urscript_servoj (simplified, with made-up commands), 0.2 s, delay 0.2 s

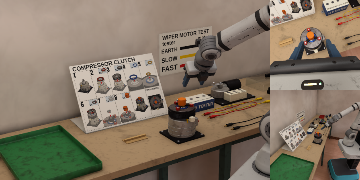R joints -2 -17 138 133 -34 74, 433 -80 247, 52 -40 -76, -62 -79 -1, 60. Torso joints 412. Base. Camera -374 1388 781, 57 -76 -32, -81 -59 -3
servoj([-0.0340, -0.2888, 2.4075, 2.3180, -0.6013, 1.2961])
rq_move(117)
set_torso([0.412])
set_base([0.000, 0.000, 0.0000])

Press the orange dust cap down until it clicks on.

halt
